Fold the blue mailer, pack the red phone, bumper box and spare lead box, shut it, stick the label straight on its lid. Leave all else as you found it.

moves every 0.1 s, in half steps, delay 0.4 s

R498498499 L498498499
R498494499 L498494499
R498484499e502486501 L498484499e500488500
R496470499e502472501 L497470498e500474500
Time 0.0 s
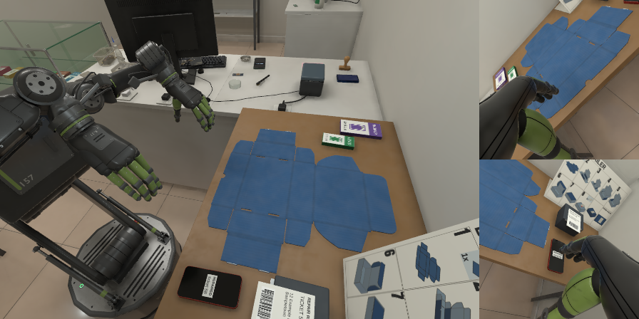C546 R438596333499600500590500456096t515488623i521606624m504606625r487607622l472604602e384561275 L456614405501600500410501545096t515512623i521394624m504394625r487393622l472396602e412600482

R497460498e502460501 L498458496e501462498
R498452499e501454503 L498450496e500452500
R498444499e499450504 L498442499e499444502
R497448501e501454503 L498448499e499452502
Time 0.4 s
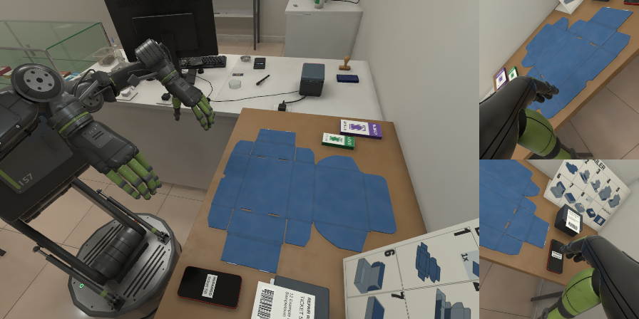C546 R438594333499600500590500456096t515488623i521606624m504606625r487607622l472604602e384560275 L456612406501600500410501545096t515512623i521394624m504394625r487393622l472396602e412598482

R496454499e501456503 L498454499e500460500
R498456499e499458502 L498456499e500462500
R498464499e502464501 L498462499e501470498
R497462498e502462501 L497460498e501468498
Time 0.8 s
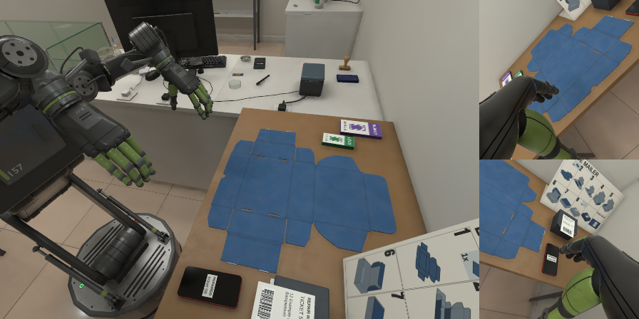C546 R438583333499600500590500456096t515488623i521606624m504606625r487607622l472604602e383550275 L456601405501600500410501545096t515512623i521394624m504394625r487393622l472396602e412587482

R497458498e502460501 L497458498e501464498
R497456498e502458501 L497458498e500462500
R496456499e502456501 L498456499e500462500
R497454501e501454503 L498452499e501460498
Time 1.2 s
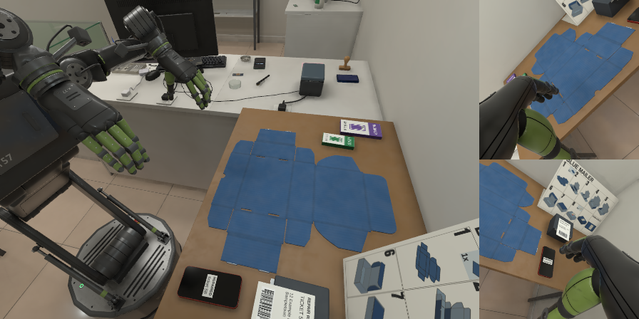C546 R438574333499600500590500456096t515488623i521606624m504606625r487607622l472604602e383541275 L456592405501600500411500545096t515512623i521394624m504394625r487393622l472396602e412578482

R498460499e502460501 L497458498e501468498
R497472498e503468499 L497472498e502484497
L498486499
hold
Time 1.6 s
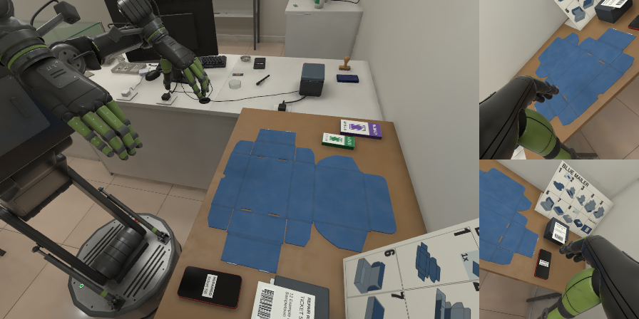C546 R438565333499600500590500456096t515488623i521606624m504606625r487607622l472604602e383532275 L456583405501600500410500545096t515512623i521394624m504394625r487393622l472396602e412569482

hold
L496494499
hold
hold
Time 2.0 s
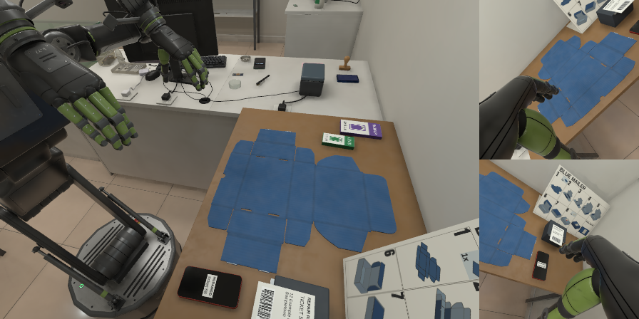C546 R438561332499600500590500456096t515488623i521606624m504606625r487607622l472604602e384525275 L456579405500600500410500545096t515512623i521394624m504394625r487393622l472396602e412564482

R498496499 B500504503
B501514508
B501525515
B502535521
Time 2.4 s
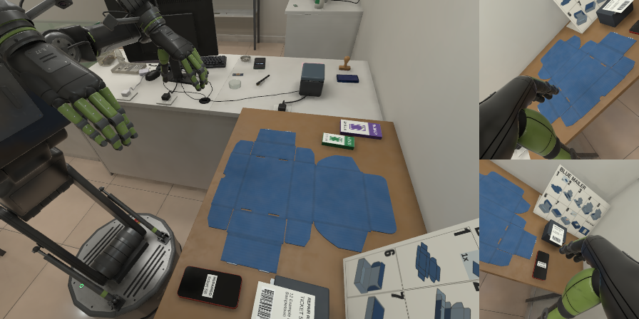C546 R438560333499600500590500456096t515488623i521606624m504606625r487607622l472604602e384526275 L456578405501600500410501545096t515512623i521394624m504394625r487393622l472396602e412564482

B502543527
B502549530
B502552531
B502552532
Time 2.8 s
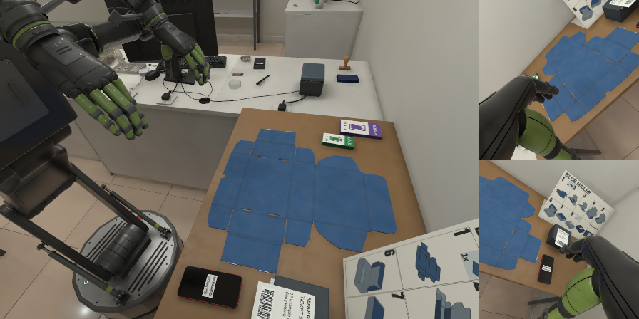C546 R443560341500600500591500459096t515488623i521606624m504606625r487607622l472604602e389525281 L458578414501600501409500542096t515512623i521394624m504394625r487393622l472396602e412564488

B501550531
B501545528
B501539524
B501530518
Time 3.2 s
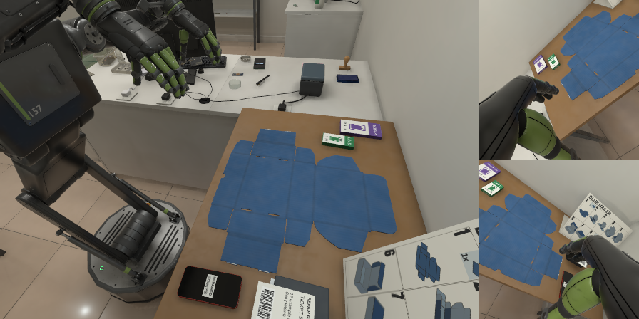C546 R456560372499600499594500467096t515488623i521606624m504606625r487607622l472604602e406525304 L464579446500600500406500533096t515512623i521394624m504394625r487393622l472396602e411564513

B501520512
R496498492
hold
hold
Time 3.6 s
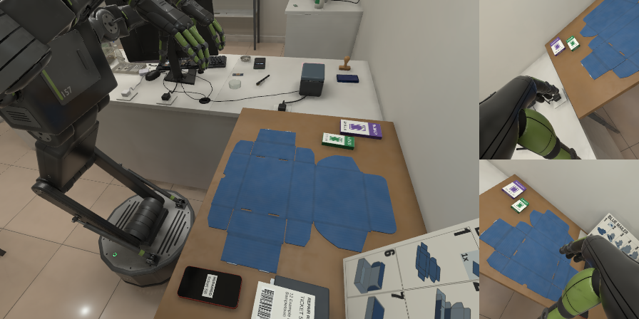C546 R463560398499600499597500475096t515488623i521606624m504606625r487607622l472604602e420525327 L465579473501600500403501525096t515512623i521394624m504394625r487393622l472396602e408563536

hold
hold
hold
hold
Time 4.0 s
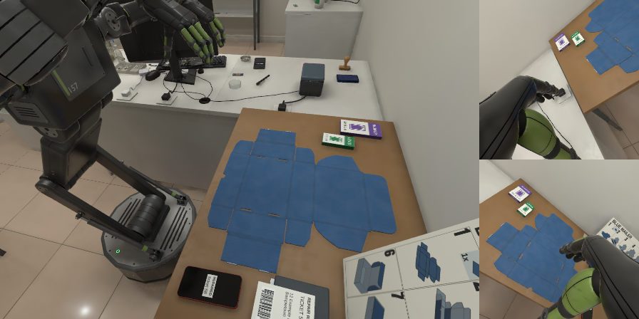C546 R464560402499600500597500476096t515488623i521606624m504606625r487607622l472604602e423526333 L465578477501600500403500524096t515512623i521394624m504394625r487393622l472396602e406562543

hold
hold
hold
hold
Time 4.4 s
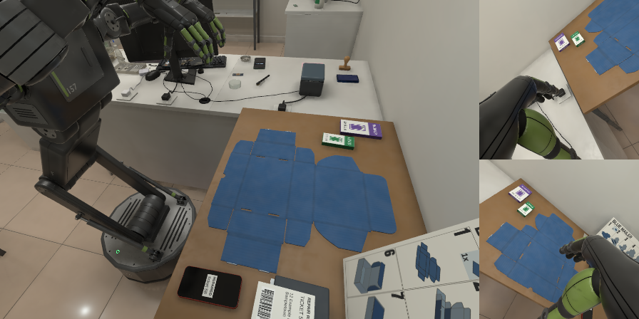C546 R465560403499600499597500476096t515488623i521606624m504606625r487607622l472604602e424525334 L466579477500600500403500524096t515512623i521394624m504394625r487393622l472396602e407564542

R498500503502500501500
R498504506508502503500
R498508511516504505500
R496512514524506511500
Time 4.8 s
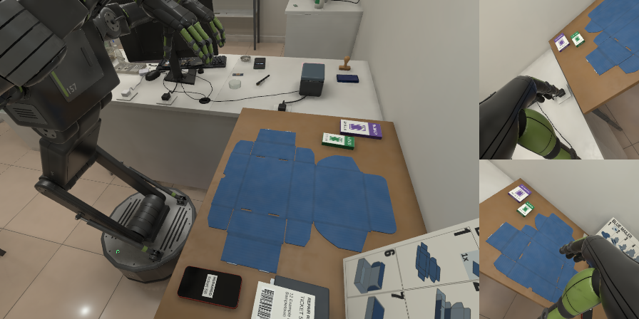C546 R464560402500600500597500476096t515488623i521606624m504606625r487607622l472604602e424525334 L466578477501600500403501524096t515512623i521394624m504394625r487393622l472396602e407563542

R495516523534508517500e507526490
R496520531543512521500e506532487
R496518536550516526500e508544484
R495514540557522533500e510554485
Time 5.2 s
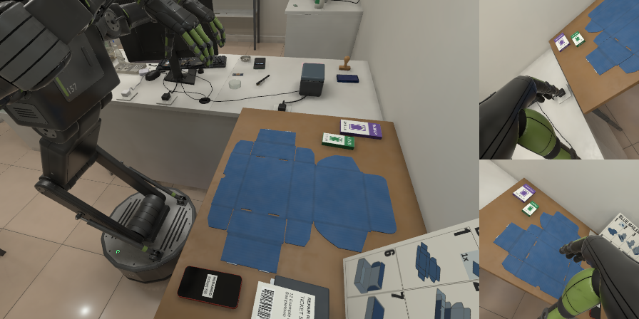C546 R464562405496600508597506475096t515488623i521606624m504606625r487607622l472604602e424527333 L466578477501600500403500524096t515512623i521394624m504394625r487393622l472396602e407564542

R498506544566528538500e508562481
R504500541571532544500e504568479
R511490534576538552500e499572476
R521480526580544560500e497580479
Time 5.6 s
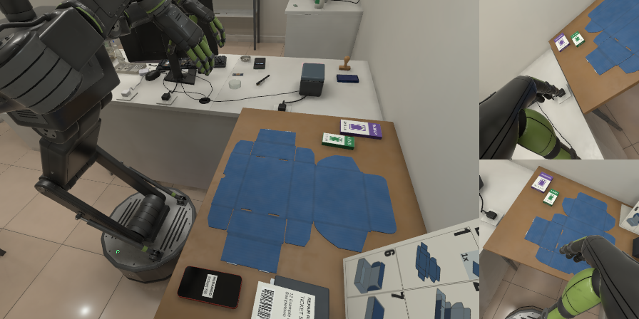C546 R463566412483592536592528471096t515488623i521606624m504606625r487607622l472604602e426535330 L466578477501600500403500524096t515512623i521394624m504394625r487393622l472396602e407564542

R537472512584550569500e491584477
R553468492585552578500e484588477
R571466468592556586500e477594477
R592468440598558595500e468598479
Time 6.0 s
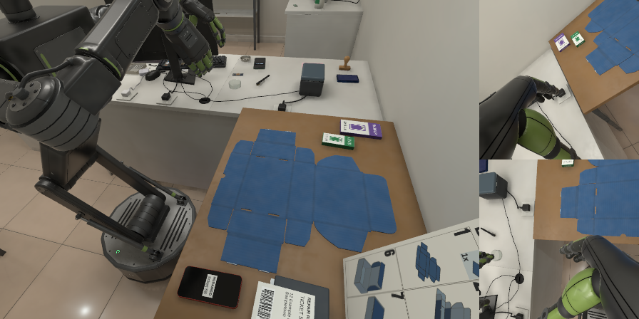C546 R465563424474544586562576480096t515488623i521606624m504606625r487607622l472604602e427549326 L466578477501600500403500524096t515512623i521394624m504394625r487393622l472396602e407564542

R607478410603558601500e464592481
R612488387606554601500e462582485
R613500371607552596500e465570491
R609516359606548591500e468560498
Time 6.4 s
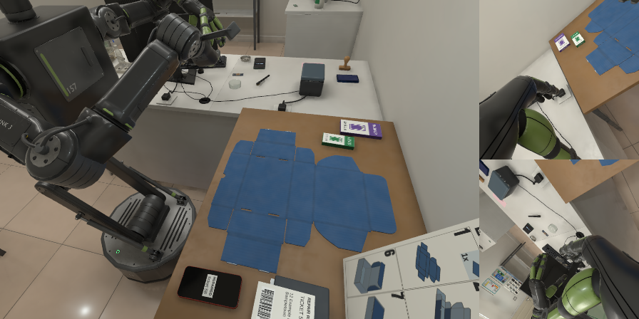C546 R480554422510472596505596527096t515488623i521606624m504606625r487607622l472604602e423568321 L466578477501600500403501524096t515512623i521394624m504394625r487393622l472396602e407564542

R599534352606546586500e471552500
R587558349604546582500e475546502
R573578352600544577500e480538506
R557592363594544571500e486528507
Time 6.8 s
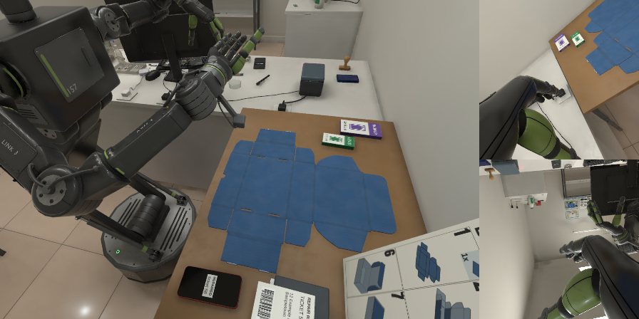C546 R508551395575448542475536590096t515488623i521606624m504606625r487607622l472604602e416586317 L466578477501600500403501524096t515512623i521394624m504394625r487393622l472396602e407564542

R542606374589544568500
R525616389579544566500
R510614401571544563500
R495604416560542558500
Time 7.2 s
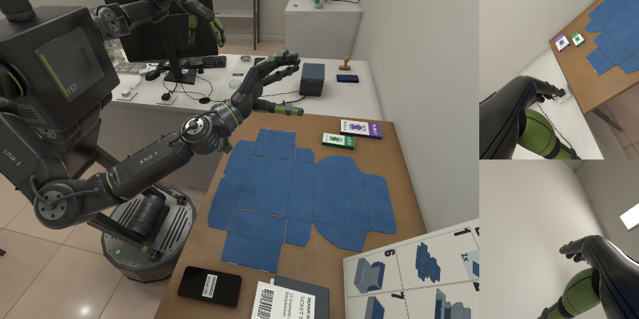C546 R528568361599496487510455589096t515488623i521606624m504606625r487607622l472604602e410595317 L466578477501600500403501524096t515512623i521394624m504394625r487393622l472396602e407564542

R484594430550538555500
R475582440543536552500
R471564450535532549500
R467552459530528546500
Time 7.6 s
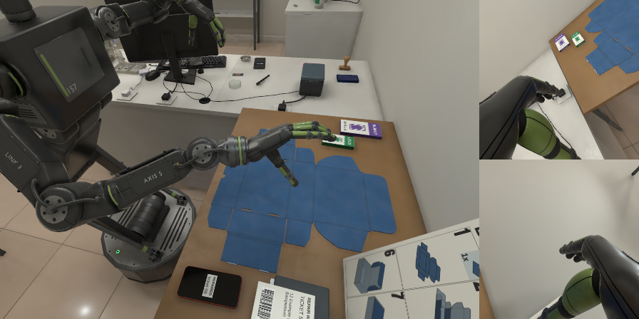C546 R532596337578556472563434542096t515488623i521606624m504606625r487607622l472604602e408598318 L466578477501600500403500524096t515512623i521394624m504394625r487393622l472396602e407564542

R463540466525526543500
R461528472518522538500
R461520479516518534500
R465512484514514530500
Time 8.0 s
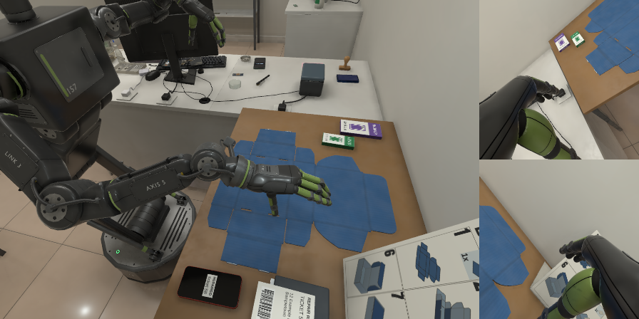C546 R526615324542588479591458504096t515488623i521606624m504606625r487607622l472604602e410596318 L466578477501600500403501524096t515512623i521394624m504394625r487393622l472396602e407564542

R467508488513512528500
R471504490511510524500
R474500492510508518500e508482496
R479498496506506513500
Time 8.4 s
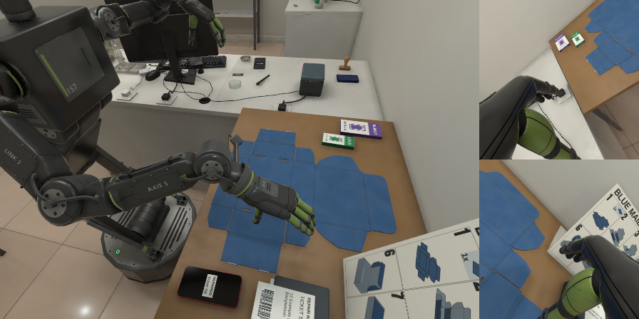C546 R517622319513598488598486484096t515488623i521606624m504606625r487607622l472604602e412593318 L466578477501600500403500524096t515512623i521394624m504394625r487393622l472396602e407564542

R484498495503504509500
hold
R497498498501500503500
hold
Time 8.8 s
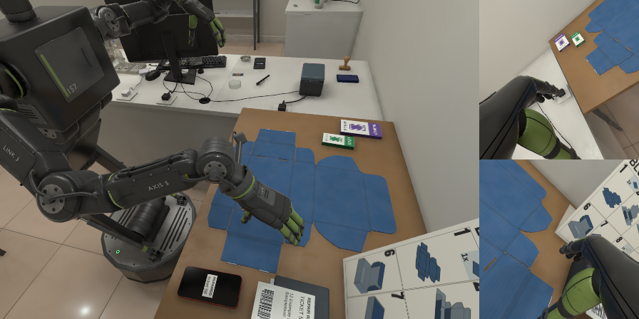C546 R511623318496600495597503477096t515488623i521606624m504606625r487607622l472604602e414589318 L466578477500600500403500524096t515512623i521394624m504394625r487393622l472396602e407564542

hold
hold
hold
R496496499
